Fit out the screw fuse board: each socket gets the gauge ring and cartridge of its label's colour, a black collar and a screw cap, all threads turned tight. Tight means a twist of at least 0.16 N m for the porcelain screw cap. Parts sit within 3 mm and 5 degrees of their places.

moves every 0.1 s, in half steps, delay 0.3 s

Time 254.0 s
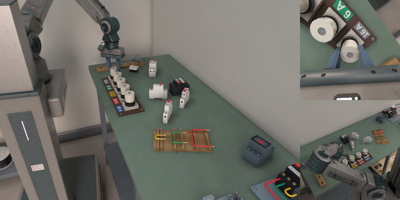C531 R452629536500600500406500534038e386520568

R500494500
R500470498500496500500
R498444499500484500500
R488432495500446500500
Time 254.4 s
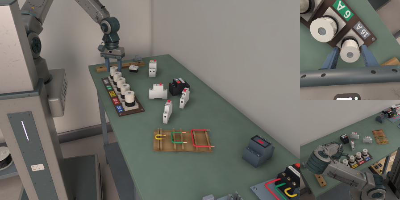C531 R452629536500600500406500534052e386520568

R480436492500410500500
R475452489500390500500e473430430
R475468489500386500500e481438428
R473482492500384500500
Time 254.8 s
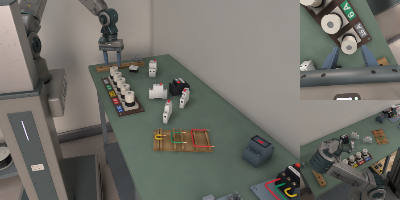C531 R451618535500600500400500509052e382513563

R475488491500384500500
R475490489500384500500
R475492489498384500500
R475494491500386498500
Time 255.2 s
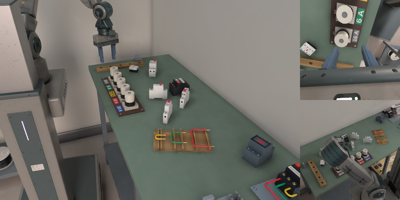C531 R445612533500600501425500434052e377499547

R475498491500392498500
R480498492500412500500
R486500495500438500500
R494500499500468500500
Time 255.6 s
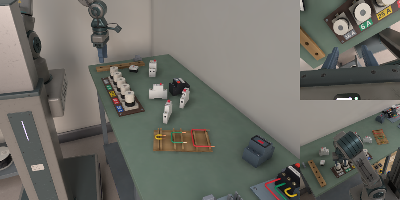C531 R440610531500600500498500400052e378490530

hold
hold
hold
R500500500500500500500
